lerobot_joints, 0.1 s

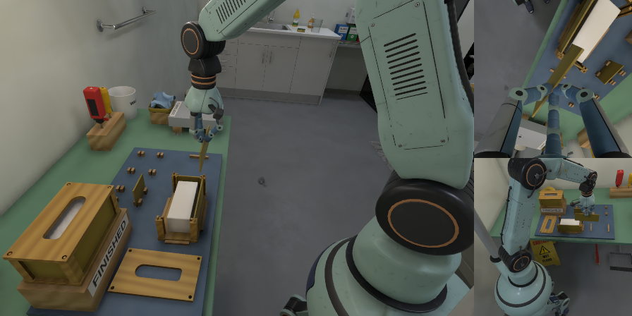R joints 2 19 101 0 53 -38, 474 -17 205, 0 0 -100, 81 59 0, 0, tips 0 -9 146, 6 4 145, -4 4 146. Torso joints 288. Base. Camera 63 403 572, 46 -66 -59, -78 -61 8
{"j1.pos": 1.9, "j2.pos": 18.8, "j3.pos": 101.5, "j4.pos": 0.0, "j5.pos": 52.5, "j6.pos": -38.0, "grip.pos": 0, "thumb_x.pos": 0.0, "thumb_y.pos": -9.4, "thumb_z.pos": 145.8, "index_x.pos": 5.6, "index_y.pos": 4.4, "index_z.pos": 144.8, "middle_x.pos": -4.4, "middle_y.pos": 4.1, "middle_z.pos": 145.5, "t1.pos": 288.0, "forward.pos": 0.0, "left.pos": 0.0, "turn_left.pos": 0.0}

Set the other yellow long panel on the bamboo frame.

{"j1.pos": -4.2, "j2.pos": 18.2, "j3.pos": 101.0, "j4.pos": -0.6, "j5.pos": 54.0, "j6.pos": -31.4, "grip.pos": 24, "thumb_x.pos": 0.0, "thumb_y.pos": 18.3, "thumb_z.pos": 126.4, "index_x.pos": -25.0, "index_y.pos": -14.1, "index_z.pos": 115.4, "middle_x.pos": 25.1, "middle_y.pos": -14.7, "middle_z.pos": 115.2, "t1.pos": 288.0, "forward.pos": 0.0, "left.pos": 0.0, "turn_left.pos": 0.0}
